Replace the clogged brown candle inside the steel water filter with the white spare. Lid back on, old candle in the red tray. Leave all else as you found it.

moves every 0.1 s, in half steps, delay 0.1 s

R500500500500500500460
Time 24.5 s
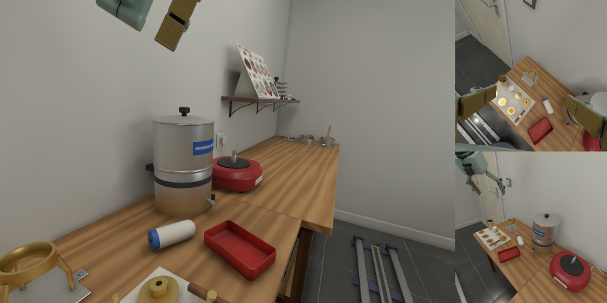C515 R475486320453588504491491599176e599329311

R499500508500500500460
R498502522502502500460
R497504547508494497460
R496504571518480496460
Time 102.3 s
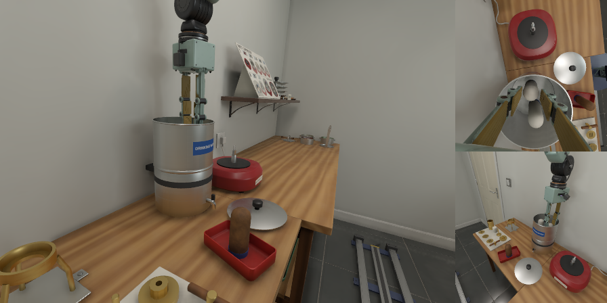C515 R471524429500600500572500431051e548368374

R500502498500522500490
R500502500500546500490
R500502500500566500490
R500502500500578500500
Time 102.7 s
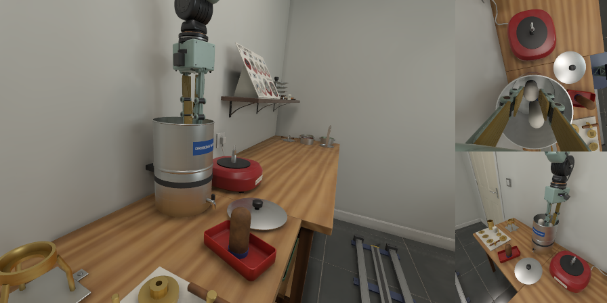C515 R471524429500600500564500423043e548368374

R500502500500582500500
R500502500500582500500
R500502500500582500500
R500502500500582500500
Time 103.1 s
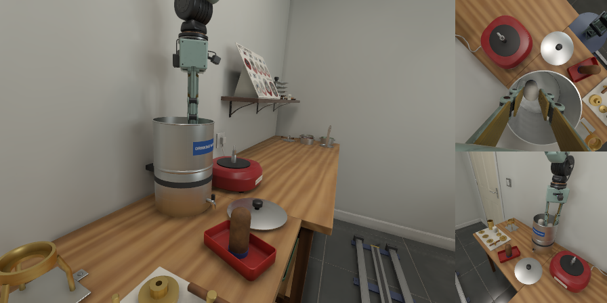C515 R471524429500600500510500401043e548368374

R500502500500582500500
R500502500500582500500
R500502500500582500500
R500502500500582500500
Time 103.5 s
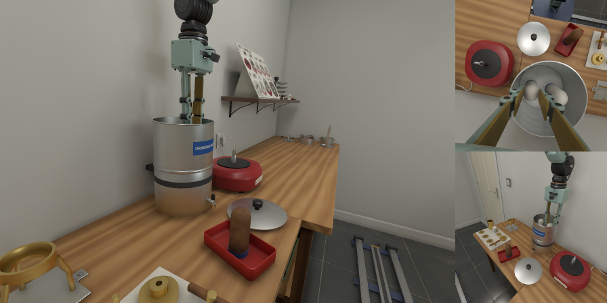C515 R471524429500600500444500417043e548368374

R500502500500584500500
R500502500500582500500
R500502500500582500500
R500502500500582500500
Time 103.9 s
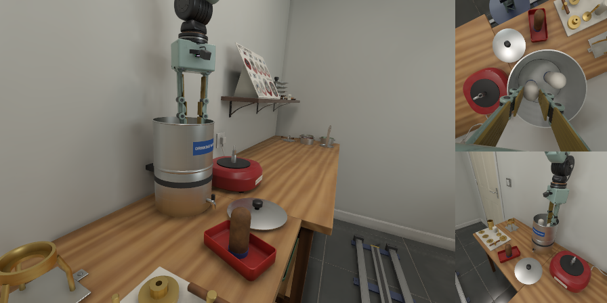C515 R471524429500600500409500458043e548369374

R500502500500582500500
R500502500500582500500
R500502500500582500500
R500502500500582500500
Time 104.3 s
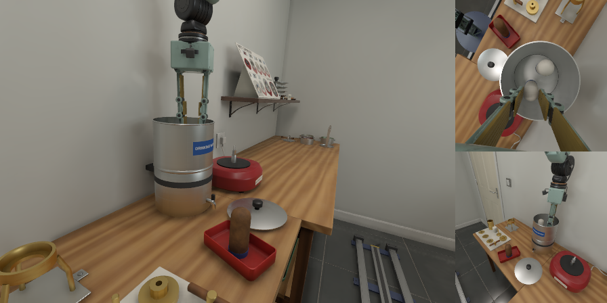C515 R471524429500600500403500526043e548369374

R500502500500582500500
R500502500500582500500
R500502500500582500500
R500502500500582500500
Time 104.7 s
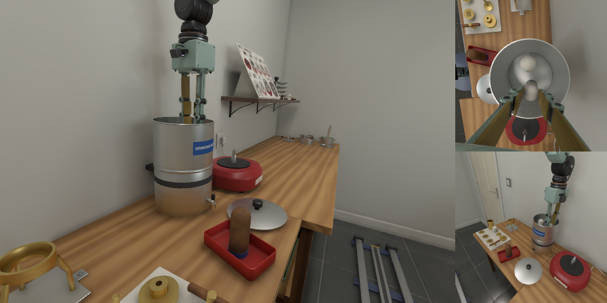C515 R471524429500600500436500577043e548369374

R500502500500582500500
R500502500500582500500
R500502500500582500500
R500502500500580500500
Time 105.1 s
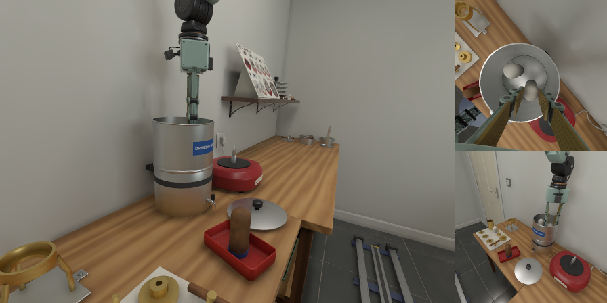C515 R471524429500600500485500599043e548369374

R500502500500570500500
R500502500500556500500
R500502500500532500500
hold
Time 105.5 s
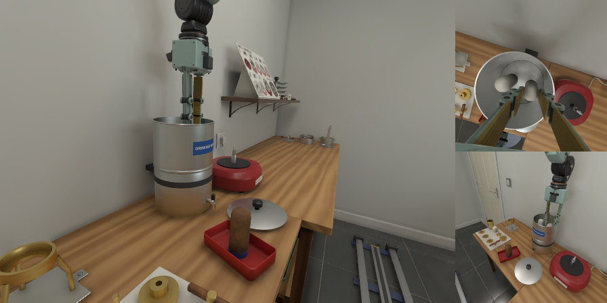C515 R471524429500600500539500592043e548368374

hold
R500500500500498500510
R500498500500496500509
R500498500500476500500
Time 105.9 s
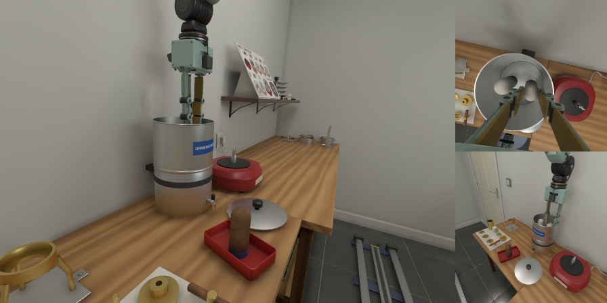C515 R471524429500600500540500592043e548368374

R500498500500454500500
R500498500500436500500
R500500500500424500500
R500500500500420500500
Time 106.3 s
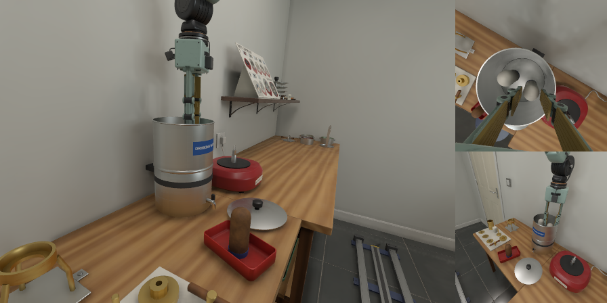C515 R471524429500600500504500600052e548368374

R500500500500420500500
R500500500500418500500
R500500500500418500500
R500500500500420500500
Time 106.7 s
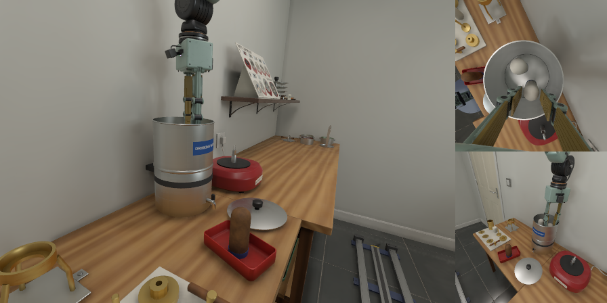C515 R471524429500600500440500580052e548368374

R500500500500420500500
R500500500500420500500
R500500500500420500500
R500500500500420500500
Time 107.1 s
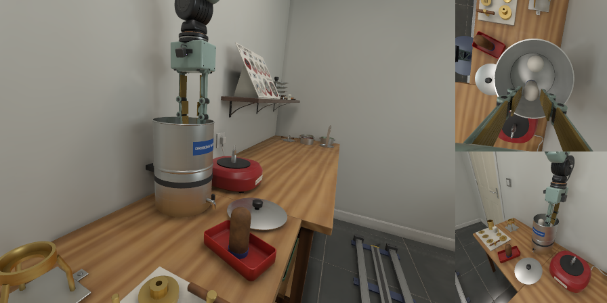C515 R471524429500600500408500539052e548368374

R500500500500420500500
R500500500500420500500
R500500500500418500500
R500500500500420500500
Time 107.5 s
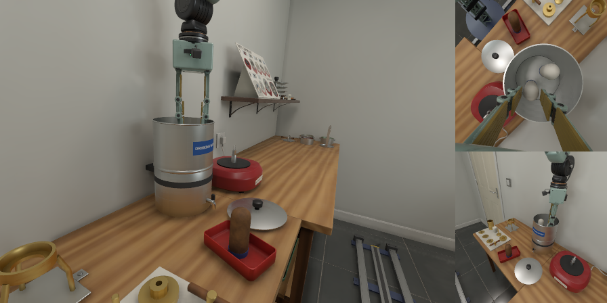C515 R471524429500600500402500480052e548368374

R500500500500420500500
R500500500500420500500
R500500500500420500500
R500500500500420500500
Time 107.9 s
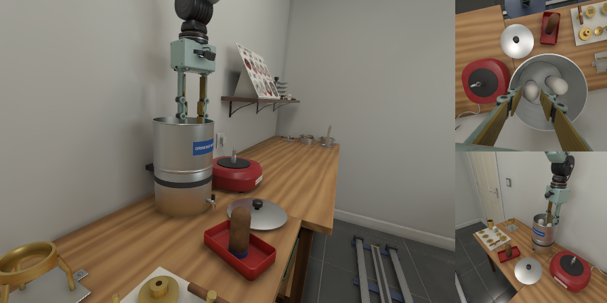C515 R471524429500600500431500428052e548368374

R500500500500420500500
R500500500500420500500
R498500500500420500500
R500500500500420500500
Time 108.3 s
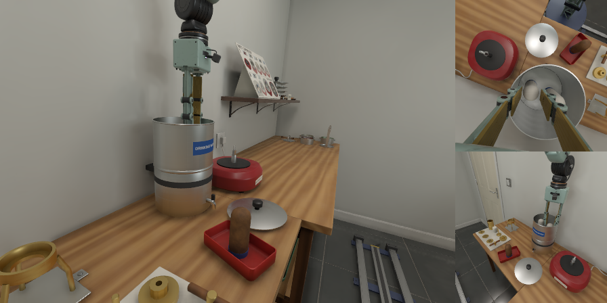C515 R471524429500600500484500401052e548368374

R500500500500420500500
R500500500500420500500
R500500500500420500500
R500500500500420500500
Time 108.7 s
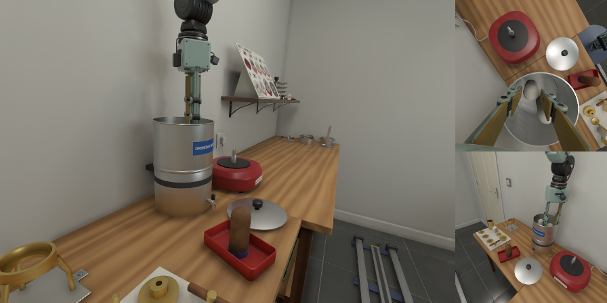C515 R471524429500600500543500410052e548368374

R500500500500418500500
R500500500500420500500
R500500500500424500500
R500500500500434500500
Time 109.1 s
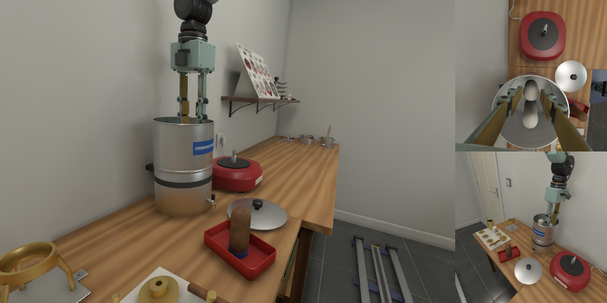C515 R471524429500600500587500450052e548369374

R500502500500450500460
R500502500500474500460
R500502500500502502460
R500502500500530500460
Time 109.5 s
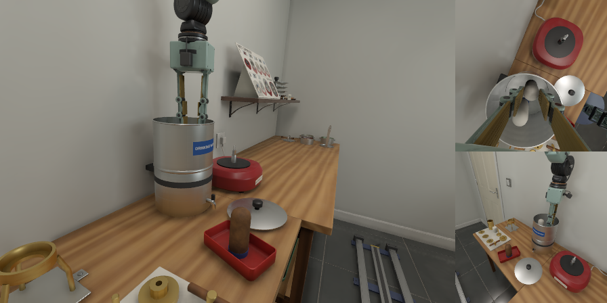C515 R471524429500600500597500476043e548368374

R500502500500552500490
R500502500500570500490
R500502500500580500490
R502502500500584500500
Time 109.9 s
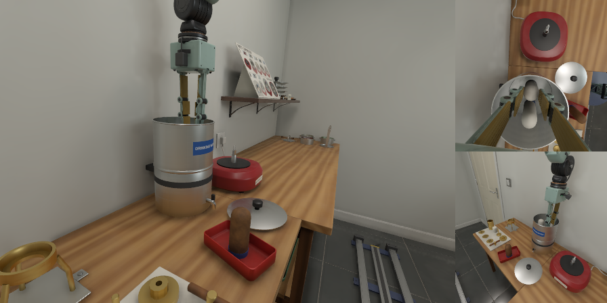C515 R471524429500600500580500440043e548369374

R502502500500584500500
R500502500500582500500
R500502500500582500500
R500502500500582500500
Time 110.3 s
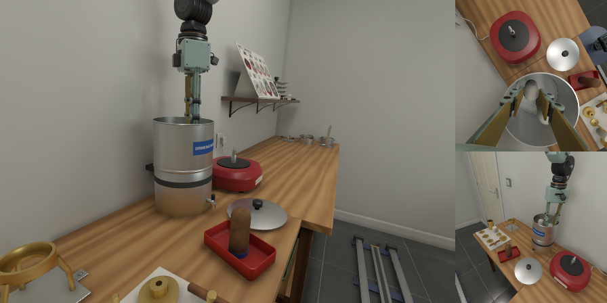C515 R471524429500600500531500405043e548369374

R502502498500582500500
R500502498500582500500
R500502498500582500500
R500502498500582500500
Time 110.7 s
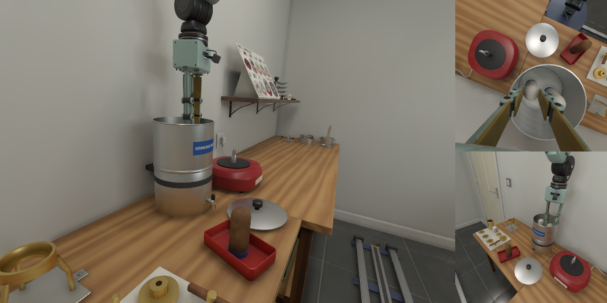C515 R471524429500600500470500405043e548369375

R500502500500582500500
R500502498500582500500
R500502498500582500500
R500502498500582500500
